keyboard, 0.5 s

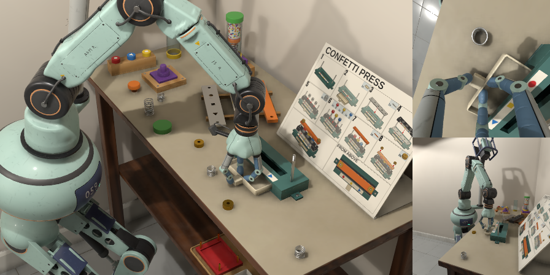R 88 1091 1311, -8 100 -1, 85 7 53, 26, tips 0 -27 147, 14 12 144, -14 12 144. Camera 1895, 0 59 81, 100 0 0

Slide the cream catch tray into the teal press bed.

> d10 w7 x15
